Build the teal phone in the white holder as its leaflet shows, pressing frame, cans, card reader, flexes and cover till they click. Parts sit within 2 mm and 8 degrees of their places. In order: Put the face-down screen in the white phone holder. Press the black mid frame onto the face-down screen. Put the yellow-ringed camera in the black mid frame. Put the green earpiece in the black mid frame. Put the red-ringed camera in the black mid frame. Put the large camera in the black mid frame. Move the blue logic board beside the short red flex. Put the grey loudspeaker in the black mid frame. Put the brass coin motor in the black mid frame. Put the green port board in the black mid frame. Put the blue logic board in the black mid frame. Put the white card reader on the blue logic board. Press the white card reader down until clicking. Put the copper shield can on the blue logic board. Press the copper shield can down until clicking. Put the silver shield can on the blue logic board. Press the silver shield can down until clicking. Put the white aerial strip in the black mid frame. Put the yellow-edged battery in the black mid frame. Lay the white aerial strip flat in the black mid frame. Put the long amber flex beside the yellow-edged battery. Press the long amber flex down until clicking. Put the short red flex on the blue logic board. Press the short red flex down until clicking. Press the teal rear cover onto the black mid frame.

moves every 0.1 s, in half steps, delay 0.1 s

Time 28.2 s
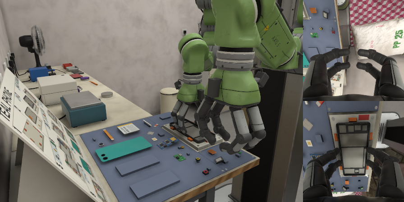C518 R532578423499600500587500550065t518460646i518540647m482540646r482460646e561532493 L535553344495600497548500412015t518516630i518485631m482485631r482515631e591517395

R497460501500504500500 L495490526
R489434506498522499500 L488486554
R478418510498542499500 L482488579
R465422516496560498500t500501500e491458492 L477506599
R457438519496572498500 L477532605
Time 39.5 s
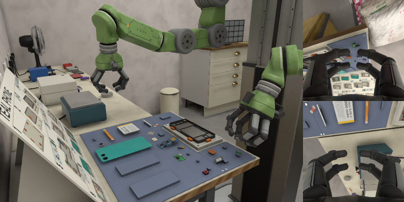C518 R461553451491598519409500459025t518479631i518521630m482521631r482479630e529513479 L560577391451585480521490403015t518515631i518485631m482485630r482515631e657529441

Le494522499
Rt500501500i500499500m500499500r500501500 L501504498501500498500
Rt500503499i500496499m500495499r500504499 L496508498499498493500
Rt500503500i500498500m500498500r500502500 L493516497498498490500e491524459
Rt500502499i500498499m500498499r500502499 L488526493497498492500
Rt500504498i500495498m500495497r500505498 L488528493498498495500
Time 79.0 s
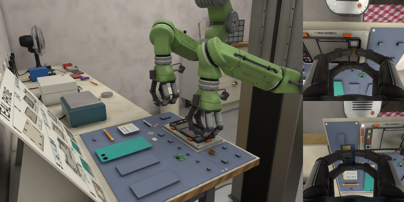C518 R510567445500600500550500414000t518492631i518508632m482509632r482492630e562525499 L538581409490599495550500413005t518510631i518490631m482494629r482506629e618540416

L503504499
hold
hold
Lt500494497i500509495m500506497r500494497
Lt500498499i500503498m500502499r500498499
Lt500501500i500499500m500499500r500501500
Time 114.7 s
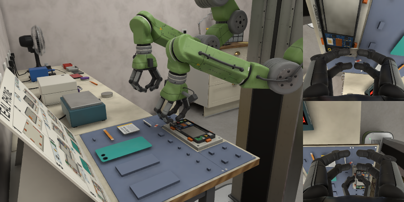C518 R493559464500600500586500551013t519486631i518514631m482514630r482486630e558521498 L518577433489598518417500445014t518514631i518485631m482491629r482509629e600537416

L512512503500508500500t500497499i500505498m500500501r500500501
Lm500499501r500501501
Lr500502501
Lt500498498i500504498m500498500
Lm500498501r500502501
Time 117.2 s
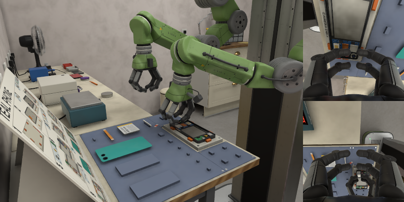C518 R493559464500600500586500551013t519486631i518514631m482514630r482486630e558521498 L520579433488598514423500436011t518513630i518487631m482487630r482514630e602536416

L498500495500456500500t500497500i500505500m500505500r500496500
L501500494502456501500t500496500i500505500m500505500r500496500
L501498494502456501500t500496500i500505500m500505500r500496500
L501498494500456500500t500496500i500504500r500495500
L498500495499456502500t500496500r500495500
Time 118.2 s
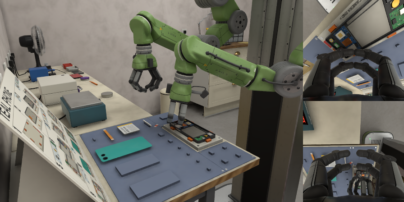C518 R493559464500600500586500551013t519486631i518514631m482514630r482486630e558521498 L518579429481598501492500400000t518507630i518495631m482495631r482507631e603540417

L500500496500456500500
L500500496500456500500
L501500494501456503500r500497498
L499500493499456502500
L499502493500460500500t500499499
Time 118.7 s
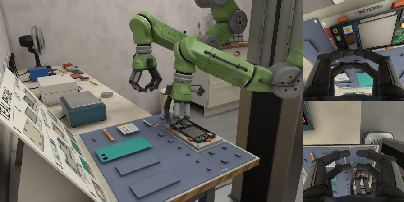C518 R493559464500600500586500551013t519486631i518514631m482514630r482486630e558521498 L517579428481598494532500405000t518507630i518495631m482495631r482507631e602541417

L499508497500470500500i500503498m500503498
L501512498499480502500
L503512499499490502500r500497498
L503510497
L503510499
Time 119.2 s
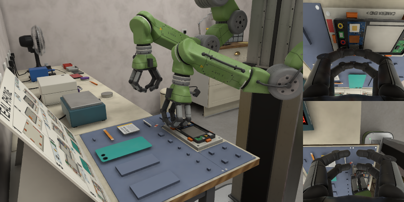C518 R493559464500600500586500551013t519486631i518514631m482514630r482486630e558521498 L517581427482598489550500414000t518508630i518495630m482495631r482508631e601541418

L503510499
L503512499t500497499i500505498m500504497r500496498
L503516499i500505498m500505497r500495497
hold
Lm500505497
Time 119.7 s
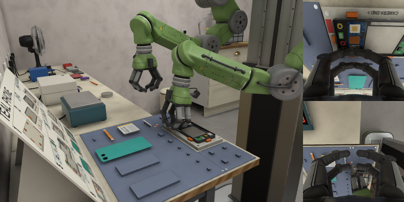C518 R493559465500600500586500551013t519486631i518514631m482514630r482486630e558521498 L517582427482598490550500414000t518507629i518496629m482495630r482507630e601542418

Lt500496500i500505499m500506497r500494498
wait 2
Lr500494497
hold
R502498494 L505506498
R502494486 L505490498
R503490468 L499466491498500499500
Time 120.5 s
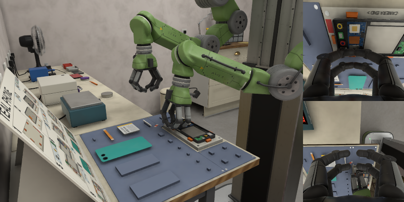C518 R493559464500600500586500551013t519486631i518514631m482514630r482486630e558521498 L517582427482598490550500414000t518507630i518495630m482495631r482507631e601542418

R504490445 L488434477501500498500t500497498m500505497r500495497
R505508428 L473422456502500494500m500506497
R504544424 L454432428503500493500r500494497
R502574434e482546477 L441450410506500492500
R503584453e493548486 L435466398507500490500
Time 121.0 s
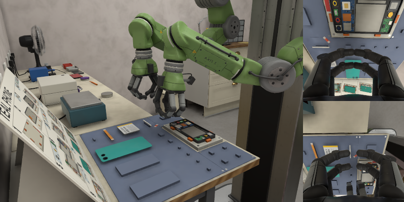C518 R494564448501600501586499551013t519486631i518514631m482514630r482486630e553523493 L510567416486599492550500414000t518507631i518495631m482495631r482507631e592535417

R504574471e500544496 L435478396505500489500e414446463
R504552486e502532501 L435488396504500491500i500505498m500505498r500496498e418446458
R504528495 L435494396505500493500t500499499i500503498m500503498r500497498
R504514500 L434504396505500493500
L436506399503500493500r500497498
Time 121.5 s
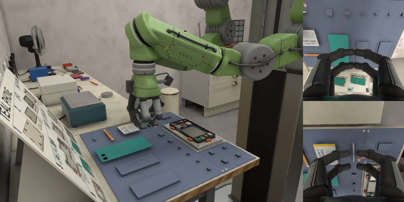C518 R494578443500600500586499551013t519486631i518514631m482514630r482486630e552531491 L492564389496600498550500414000t518507631i518495631m482495631r482507631e570523407

L443510410502500494500m500503498
L455512427
L471510451499500502500r500498498
L485506474
L493502491t500499499
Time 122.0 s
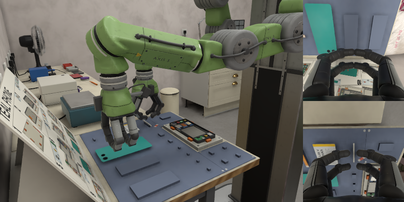C518 R494578443500600500586500551013t519486631i518514631m482514630r482486630e552532491 L480566370501600500550500414000t518508631i518495631m482495631r482508630e553513395

Lm500502498
Li500502498
hold
Lt500500501i500501500m500501500r500499500
Lt500510509i500489510m500493507r500507507
Lt500532517i500464519m500464519r500535519
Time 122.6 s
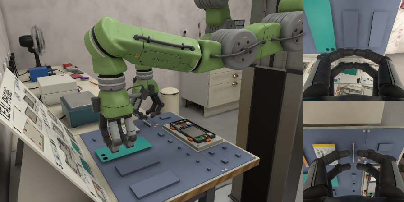C518 R494578443500600500586500551013t519486631i518514631m482514630r482486630e552532491 L479567369500600500550500414000t518508631i518495630m482495630r482508630e552513395

Lt500553516i500446517m500447518r500557517
Lt500549507i500442505m500440507r500556507
Lt500531499i500462497m500461498
Lt500515497i500482496r500515497
Lt500507498
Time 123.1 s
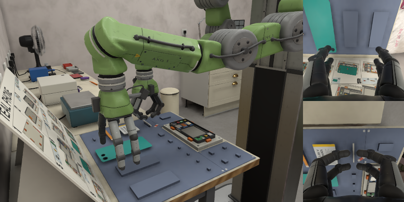C518 R494578443500600500586500551013t519486631i518514631m482514630r482486630e552532491 L479567369500600500550500413121t519567649i518431648m482431649r482570648e552513395

Li500499499m500499499
Lt500502500
R503502499 Lt500490500i500505500m500505500r500494500
R503506499499502502500 Lt500487500i500510500m500510500r500489500
R502514501 Li500512500m500512500r500489499
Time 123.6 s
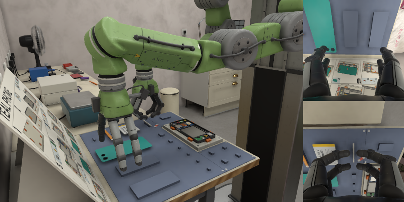C518 R494579443500600500586500551013t519486631i518514631m482514630r482486630e552532491 L479567369500600500550500414123t519568648i518429647m482429647r482570648e552513395

R502524501 Lt500497500i500504500m500504500r500497500
R503528499 Li500505501m500504501r500497501
R504522500 Lt500505500i500501500m500500499r500499500
R504512500t500506500i500495500m500495500r500505500 Lt500499499i500503499m500503499r500497499
Lt500497499i500501499r500498499
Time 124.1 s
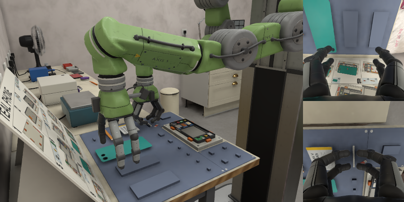C518 R494584443500600500586500551013t519486631i518514631m482514630r482486630e553535492 L479567369500600500550500414108t519563647i518439647m482439647r482562648e552513395

Rt500505500i500495500m500495500r500505500 Lt500496500i500504500m500504500r500497500
Rt500504500i500495500m500495500r500505500 Lt500492501i500512501m500512501r500489501
Rt500503500i500495500m500495500r500505500 Lt500499500i500499500m500499500r500500499
Rt500501500i500498500m500498500r500502500 Lr500503500
Rt500501498i500496497m500496497r500503497 Lr500505499
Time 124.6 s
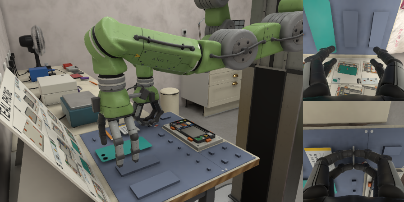C518 R494585443500600500586500551000t519493631i518508631m482507631r482492631e553535492 L479567369500600500550500414097t519557647i518445647m482444647r482556647e552513395

Rt500503496i500493495m500494495r500506495 Lt500502500
Rm500493495r500507495 Lt500501500
R503492499t500505497 Lt500493500i500505500m500505500r500496500
R508476497i500492495m500492495r500509495 Lt500486500i500511500m500511500r500490500
R529466488t500506497i500491495m500491495 Lt500488500i500512500m500512500r500487500
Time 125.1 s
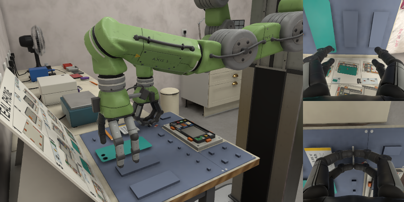C518 R494584443500600500586500551000t519492630i518507630m482507630r482492630e553535492 L479567369500600500550500414102t519558647i518441647m482441646r482559646e552513395

R565466475t500506496i500491494m500490494r500510494 Li500512500m500512500r500488500
R592472463 Lt500497500i500510500m500505500r500495500
R610482456 Lt500497500i500505500m500505500r500495500
R618490452 Lt500495500i500504500m500505500r500495500
R620498453 Lt500503500i500504500m500505500r500495500
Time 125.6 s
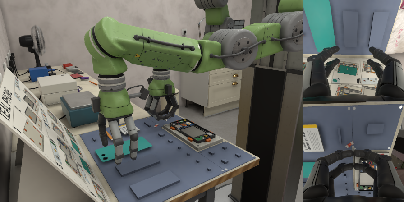C518 R511577436499600500586501551000t519493630i518507631m482507630r482492630e559533494 L479567369500600500550500414072t519545647i518457647m482455646r482545646e552513395

R615504455 Lt500497500i500512499m500513499r500488499
R605510458 Li500501500m500501500r500499500
R582514465 Lt500494500i500504500m500505500r500495500
R551518478499502497500 Lt500498500i500495501m500495501r500504501
R525516491 Li500496500
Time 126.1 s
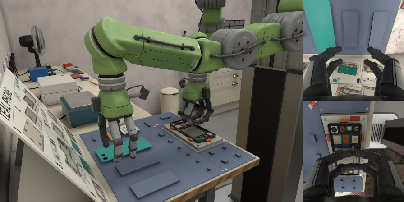C518 R537578425499600500586501551000t519493630i518507630m482507630r482492630e562536496 L479567369500600500550500414062t519541647i518463646m482463646r482537646e552513395

R510510498 Lm500496500r500504500
hold
R503500499
hold
hold
hold
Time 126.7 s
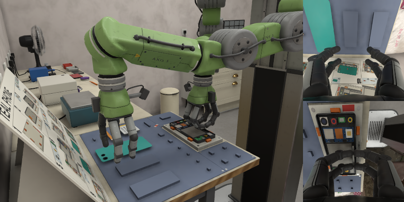C518 R540581424500600500587500550000t519493630i518507630m482507630r482492630e563537496 L479567369500600500550500414065t519540647i518460646m482459647r482541647e552513395

R503502499499500502500
R504504500498500504500
R504506500498500504500
R504506502
R502504501
hold
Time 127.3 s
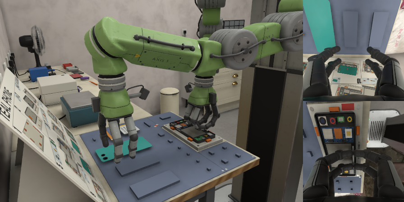C518 R541582424498600499587502550000t519493630i518507630m482507630r482492630e563538497 L479567369500600500550500414065t519540647i518460646m482459647r482541647e552513395

hold
R503500499
hold
R503498499
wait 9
R504500502
hold
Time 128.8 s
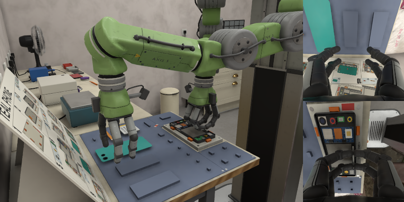C518 R541582424498600499587502550000t519493630i518507630m482507630r482492630e563538497 L479567369500600500550500414065t519540647i518460646m482459647r482541647e552513395

hold
R503500499
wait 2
Rt500504497i500493495m500492495r500508495
Rt500501499i500497498m500497498r500503498
Rt500499500i500501500m500501500r500499500
hold
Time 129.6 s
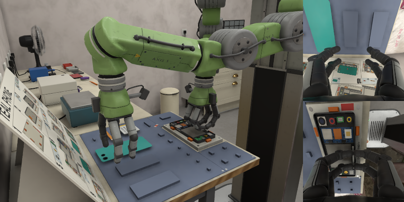C518 R541582424498600499587502550000t519492630i518507630m482507630r482492630e563538497 L479567369500600500550500414065t519540647i518460646m482459647r482541647e552513395

Rt500498500i500503500m500503500r500498500
Rt500494500i500506500m500507500r500494500
Ri500506500m500506500
hold
hold
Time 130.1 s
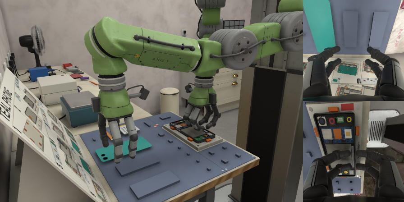C518 R541582424498600499587502550011t519486630i518514630m482514630r482486630e563538497 L479567369500600500550500414065t519540647i518460646m482459647r482541647e552513395

R503498499
R503494499t500504500i500497500m500497500r500503500
R501488498498508499500t500506500i500495500m500495500r500505500
R499484497496518498500
R498488499496530498500t500504500i500495500m500495500r500505500
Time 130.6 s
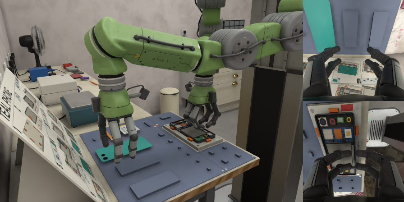C518 R540580424498600498589502546005t519490630i518511631m482511631r482489630e563538497 L479567369500600500550500414065t519540647i518460646m482459647r482541647e552513395

R499494497496538498500t500503500i500495500m500495500r500505500
R497498497494542498500t500503500i500495500m500495500r500505500
R497498497494544498500t500500499i500498499m500499499r500501499
R497500497494544499500t500503498i500495497m500495497r500505497
R497500497496544500500t500502499i500496498m500496498r500504498
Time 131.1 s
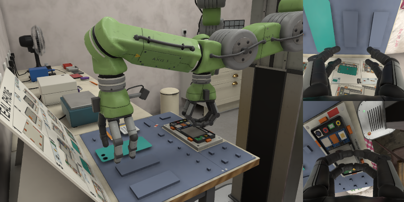C518 R539579423499600494599502512000t519493630i518507631m482507631r482493631e563539497 L479567369500600500550500414065t519540647i518460646m482459647r482541647e552513395

R497498497496544500500
R497498497494544499500
R497500497494542499500t500502499i500497498
R497500497493542501500
R499500497495544502500
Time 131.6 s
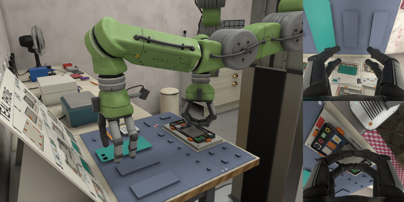C518 R538579422496599490596501473000t519493631i518506631m482506631r482494631e563542498 L479567369500600500550500414065t519540647i518460646m482459647r482541647e552513395

R499500497495544502500m500497498r500503498
R497500497495544502500
R498498495495542502500t500501499
R500500496497542503500r500502498
R499500497496544505500i500498498m500498498
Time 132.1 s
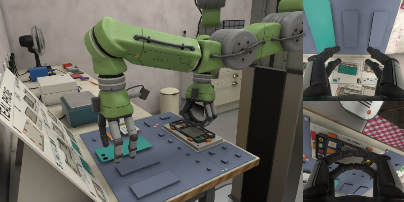C518 R536579422490599488578500438000t519493630i518506630m482506630r482494630e563545499 L479567369500600500550500414065t519540647i518460646m482459647r482541647e552513395

R497500497496544505500
R497500497496542505500
R500504496497532503500
R502510496497520501500r500502499
R501510498
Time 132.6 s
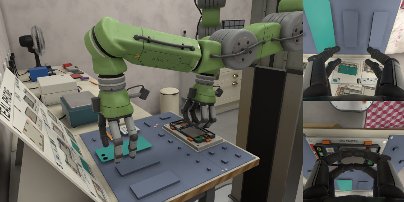C518 R535580421482598489552500415000t519493630i518506630m482506630r482494630e563546498 L479567369500600500550500414065t519540647i518460646m482459647r482541647e552513395

R502506501
R502506501
R503506499
hold
hold
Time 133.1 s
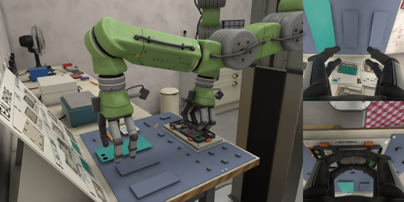C518 R535582421482598489551500414000t519493630i518506630m482506630r482494630e563547498 L479567369500600500550500414065t519540647i518460646m482459647r482541647e552513395

R506500502m500498499
R507500503
R509500504
R508502506t500504498i500494497m500494497r500506497
R510502507t500506496i500490494m500490494r500509494 L504498500
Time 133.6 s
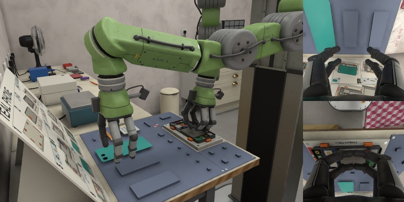C518 R536582421482598489551499414000t518494630i518506630m482506630r482494630e564547498 L479567369500600500550500414065t519540647i518460646m482459647r482541647e552513395

R512504507t500506497r500510495
R510504507
R511504505i500490495m500490495r500510495
R512504507
R514504508502500501500
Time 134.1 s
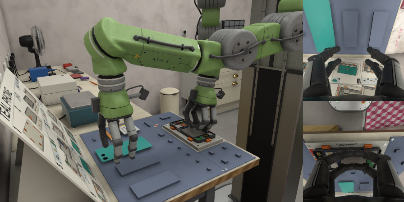C518 R536581422482598489550499414000t518494629i518506629m482506630r482494630e564547500 L479567369500600500550500414065t519540647i518460646m482459647r482541647e552513395

Rm500490494
R512502507
R511488505
R503470499
R491468492t500505497i500492496m500491495r500509495
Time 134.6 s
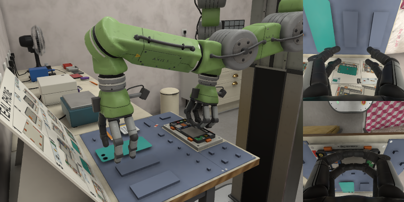C518 R538580423482598490550500414000t518494630i518505630m482506630r482494630e564546500 L479566370500600500550500414065t519540647i518460646m482459647r482541647e552513395

R482476486t500506497i500491495m500490494r500510494
R488486488
hold
Rt500506496i500490494
hold
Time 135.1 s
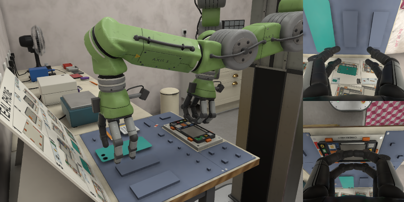C518 R535575421482598490550500414000t518495630i518505630m482506630r482494630e563545496 L479567369500600500550500414065t519540647i518460646m482459647r482541647e552513395

Rt500502499i500496498m500495498r500505498
R503498499t500500499i500498499m500498499r500502499
Ri500499499
R501506498m500498498
R501518498
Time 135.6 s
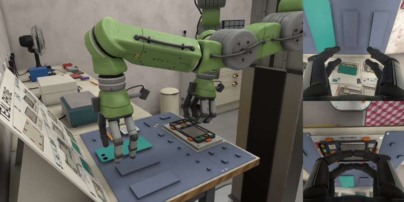C518 R535575421482598490551500414000t518493630i518506630m482506631r482494631e563544496 L479567369500600500550500414065t519540647i518460646m482459647r482541647e552513395

R501526498
R501526498
R502518501
R502510501
R503506499i500498499
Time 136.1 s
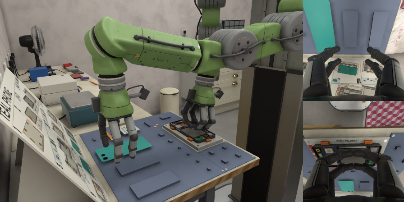C518 R535581421482598490551500414000t518493630i518506630m482507630r482494630e563546497 L479567369500600500550500414065t519540647i518460646m482459647r482541647e552513395

R503504499
hold
hold
R504500502r500502499
R507500503
R509500504
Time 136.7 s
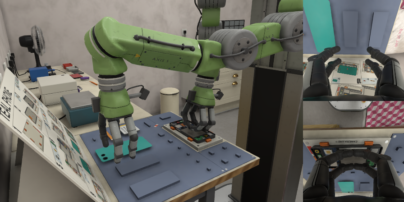C518 R535582421482598490550500414000t518493630i518506630m482507630r482494630e563547498 L479567369500600500550500414065t519540647i518460646m482459647r482541647e552513395

R507500503
R509502504t500504498i500494497m500494496r500505496
R511504505500500500500t500506497i500490495m500490494r500509494
R510504507r500509494
R510504507t500506497i500491495r500509495
